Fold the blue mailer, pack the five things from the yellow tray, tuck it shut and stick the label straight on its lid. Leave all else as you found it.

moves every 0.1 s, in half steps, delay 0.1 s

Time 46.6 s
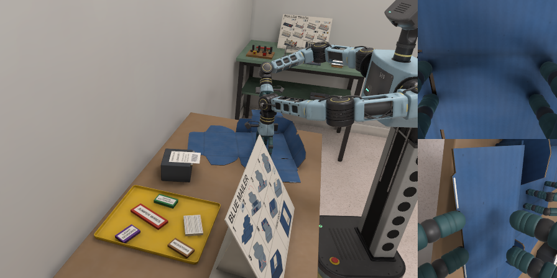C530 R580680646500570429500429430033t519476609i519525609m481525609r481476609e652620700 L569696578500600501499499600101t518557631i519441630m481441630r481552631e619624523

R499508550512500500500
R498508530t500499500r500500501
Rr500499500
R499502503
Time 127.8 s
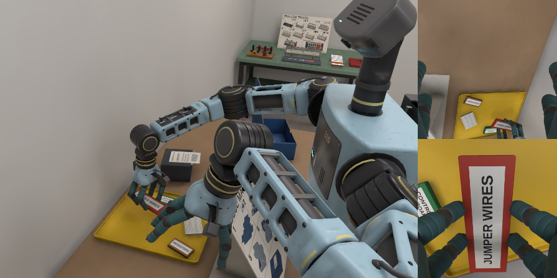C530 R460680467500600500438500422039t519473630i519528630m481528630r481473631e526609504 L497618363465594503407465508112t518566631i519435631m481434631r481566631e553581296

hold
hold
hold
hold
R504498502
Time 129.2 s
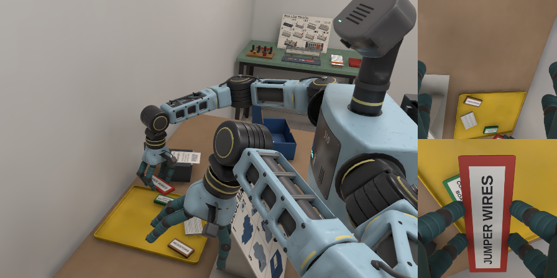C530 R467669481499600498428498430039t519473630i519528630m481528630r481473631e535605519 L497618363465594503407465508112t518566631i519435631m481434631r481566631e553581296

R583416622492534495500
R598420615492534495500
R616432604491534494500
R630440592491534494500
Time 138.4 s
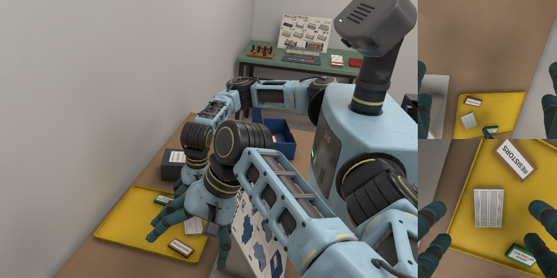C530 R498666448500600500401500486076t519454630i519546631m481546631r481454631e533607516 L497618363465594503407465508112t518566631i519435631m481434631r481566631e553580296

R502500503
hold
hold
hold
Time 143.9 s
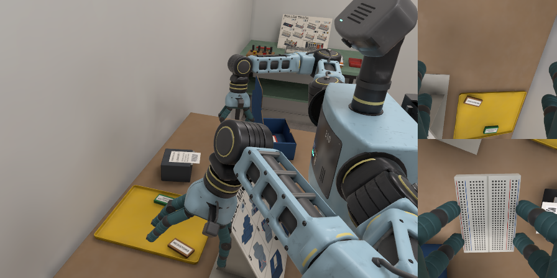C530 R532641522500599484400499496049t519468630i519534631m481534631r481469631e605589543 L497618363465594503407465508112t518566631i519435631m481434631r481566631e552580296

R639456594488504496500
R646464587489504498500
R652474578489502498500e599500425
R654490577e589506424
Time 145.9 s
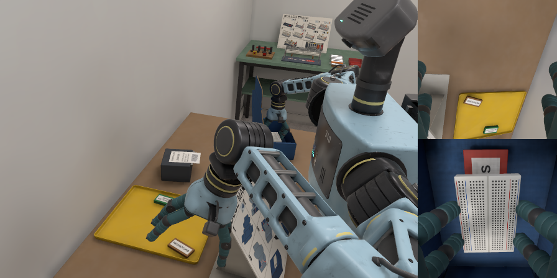C530 R581686590500600499400500498049t519468630i519534631m481534631r481469631e623600535 L497618363465594503407465508112t518566631i519435631m481434631r481566631e552580296

Rt500499500i500501500m500501500r500499500
Rt500497500i500503500m500503500r500497500
Rt500496500i500505500m500505500r500495500
Rt500492500i500507500m500507500r500492500
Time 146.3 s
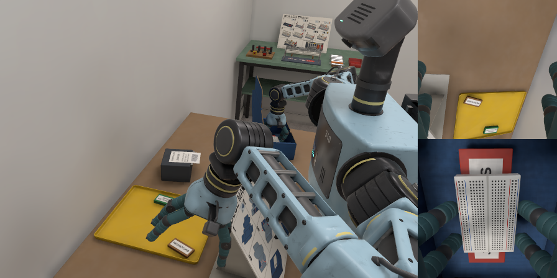C530 R581691590500600500400500498054t519465630i519536631m481536631r481466631e621601535 L497618363465594503407465508112t518566631i519435631m481434631r481566631e552580296

Ri500505500m500504500
Rt500496500r500496500
Rt500499500
hold
Rt500500501
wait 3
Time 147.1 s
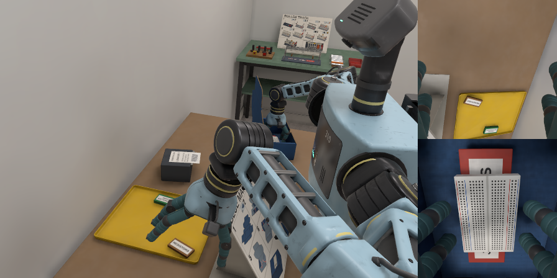C530 R581691590500600500400500498066t519459631i519541631m481541631r481460631e622601535 L497618363465594503407465508112t518566631i519435631m481434631r481566631e552580296

hold
hold
hold
R501498497
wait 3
R502480499
R502456499t500501500i500499501
R505414497
R508378495i500499500
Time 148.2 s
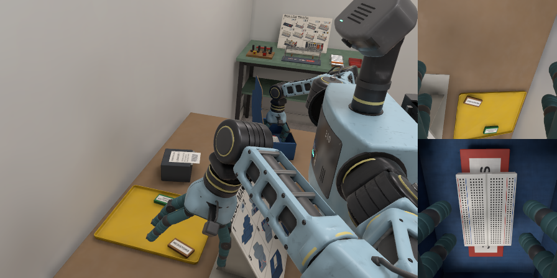C530 R581687590500600500400500498066t519459631i519541631m481541631r481459631e622600535 L497618363465594503407465508112t518566631i519435631m481434631r481566631e552580296

R515356483496500500500e544466472
R521350465491500501500e548466467
R520360435484500501500e550472463
R517372408478500500500
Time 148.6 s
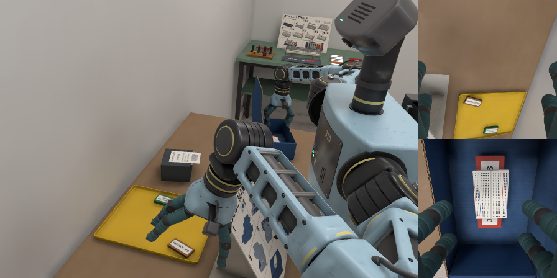C530 R583665587499600498400499498064t519460631i519540631m481541631r481459631e629595531 L497618363465594503407465508112t518566631i519435631m481434631r481566631e552580296

R508386386475500497500
R497398373475500497500
R485408365473500498500
R474416363476500499500e523492473
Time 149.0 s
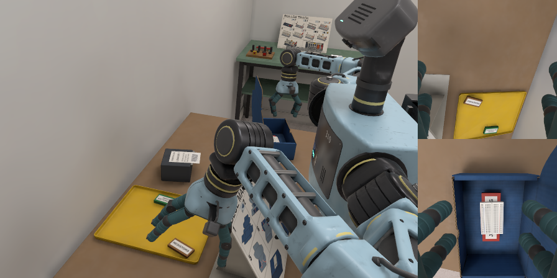C530 R583647570500599487400500499064t519460631i519540631m481541631r481459631e637591524 L497618363465594503407465508112t518566631i519435631m481434631r481566631e552580296

R451428365477500498500
R427440376483500499500
R398460392
R374476412496496500500
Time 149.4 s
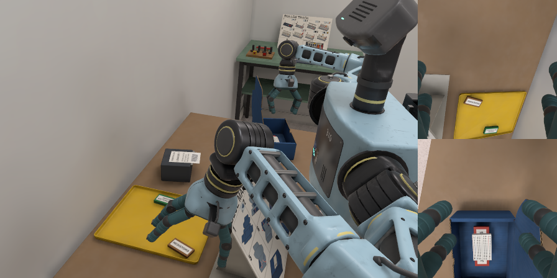C530 R575636549500598478400500499064t519460631i519540631m481541631r481459631e640589521 L497618363465594503407465508112t518566631i519435631m481434631r481566631e552580296

R359494422499490503500
R354508428502482503500e402506580
R353522423506472506500
R358532420507462507500
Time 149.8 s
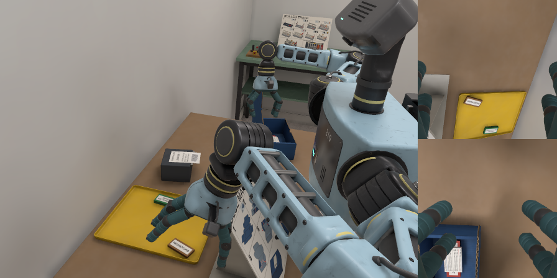C530 R553635537502598478400500493064t519460631i519540631m481541631r481459631e629588531 L497618363465594503407465508112t518566631i519435631m481434631r481566631e552580296

R362538415509452511500
R365542411509446511500
R365544408509444511500
R367546407509442511500
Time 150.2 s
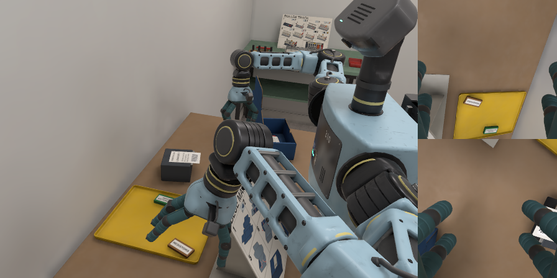C530 R531641524503599484405498467064t519460631i519540631m481541631r481459631e608589542 L497618363465594503407465508112t518566631i519435631m481434631r481566631e552580296

R368546409508442512500
R370548408509442513500
R372550404510442512500
R379554400509442511500e345530466
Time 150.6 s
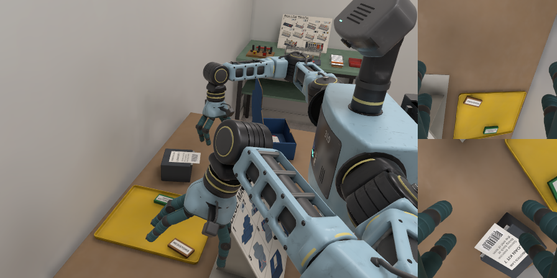C530 R512647513503599489418496443064t519460631i519540631m481541631r481459631e583593545 L497618363465594503407465508112t518566631i519435631m481434631r481566631e552580296

R385560395510440508500
R392566391510440508500
R399570387512440507500
R408568390512444507500
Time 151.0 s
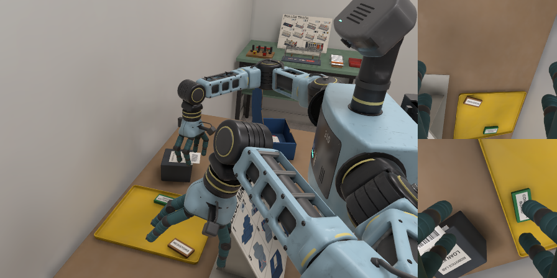C530 R491658495502600496444497417064t519460631i519540631m481541631r481459631e558599539 L497618363465594503407465508112t518566631i519435631m481434631r481566631e552580296

R435550418508460505500
R464528452
R489512479500490504500
hold
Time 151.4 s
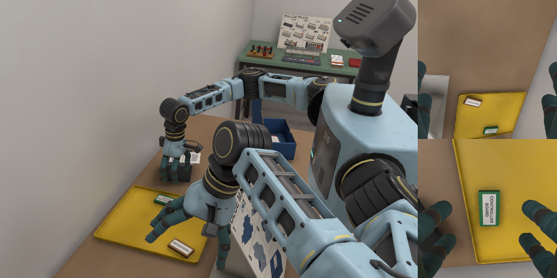C530 R481666483501600500463501407064t519460631i519540631m481541631r481459631e543603528 L497618363465594503407465508112t518566631i519435631m481434631r481566631e552580296

hold
hold
R486532504t500501500i500497500m500497500r500503500
R470564509500502500500t500507500i500489500m500489500r500511500
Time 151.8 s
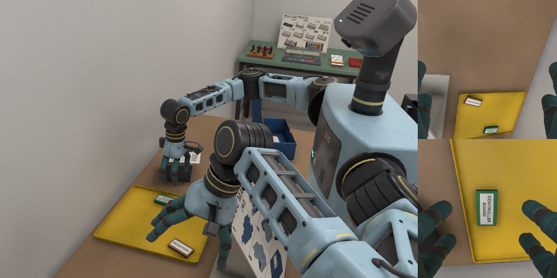C530 R481666482500600500464500407064t519460631i519540631m481541631r481459631e542603528 L497618363465594503407465508112t518566631i519435631m481434631r481566631e553581296

R460592512t500502500i500497500m500497500r500503500
R458602513t500508499i500488499m500488499r500512499
R466598510t500501500i500502500m500501500r500499500e476534463
R477588508i500502500
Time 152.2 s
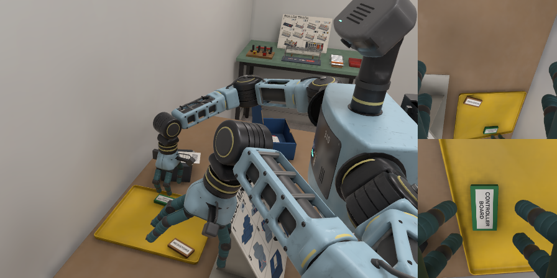C530 R474680484501600499463500407050t519466631i519531631m481532631r481468630e539608523 L497618363465594503407465508112t518566631i519435631m481434631r481566631e553580296

R486576504
R495564503
R498546501
R500530500
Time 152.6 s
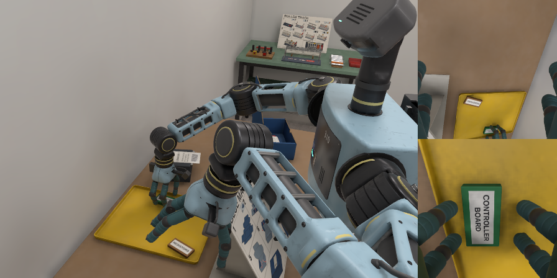C530 R472692485500600500463500407054t519465631i519535631m481535631r481465631e537613519 L497618363465594503407465508112t518566631i519435631m481434631r481566631e553581296

R502518499
R501512497
hold
R502504499
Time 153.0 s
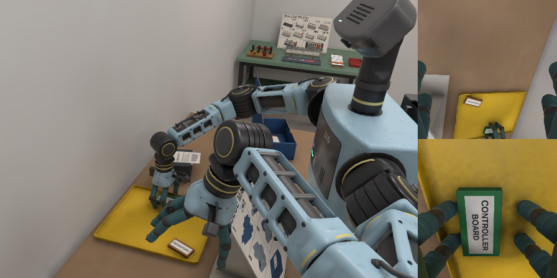C530 R471695484500600500463500407055t519464631i519535631m481535631r481465631e536615517 L497618363465594503407465508112t518566631i519435631m481434631r481566631e553581296

hold
Rt500505500i500495500m500495500r500505500
hold
hold
Rt500505500i500495500m500495500r500505500
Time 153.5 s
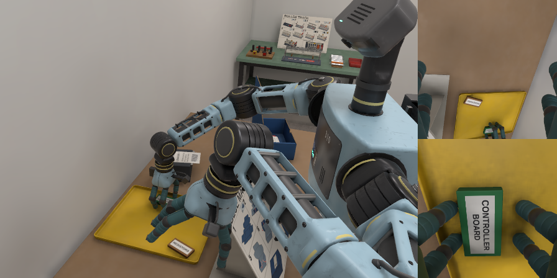C530 R471695484500600500463500407051t519466631i519533631m481533631r481467631e536615517 L497618363465594503407465508112t518566631i519435631m481434631r481566631e552581296

Rt500505500i500495500m500495500r500505500
Rt500505500i500495500
Rt500505500i500495500m500495500r500505500
Rt500505500i500495500m500495500r500505500
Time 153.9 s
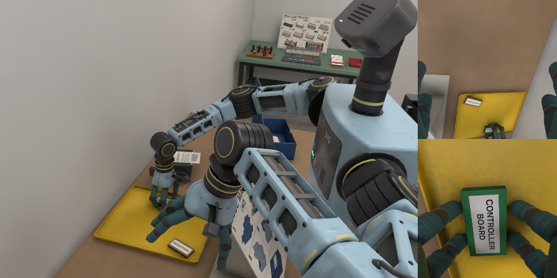C530 R471695484500600500463500407044t519469631i519529631m481529631r481472631e536615517 L497618363465594503407465508112t518566631i519435631m481434631r481566631e552581296

Rt500505500i500495500
Rt500505500i500495500m500501500r500499500
Rt500503499i500495499m500495499r500505499
Rt500509497i500487496m500486496r500514496
Rt500514496i500478493m500477493r500523493
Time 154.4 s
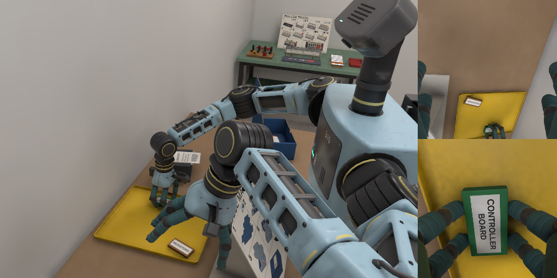C530 R471695484500600500463500407037t519472631i519525631m481527631r481474631e536615517 L497618363465594503407465508112t518566631i519435631m481434631r481566631e552581296

Rt500515496i500477492m500476492r500524492
R502500503i500477492
R504480502r500522492
R503452501
R500412500r500522492
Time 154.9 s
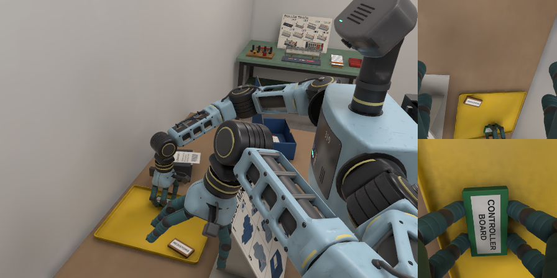C530 R471695484500600500463500407034t519474630i519524631m481526631r481476631e536615517 L497618363465594503407465508112t518566631i519435631m481434631r481566631e553581296

R503392501
R503410501
hold
hold
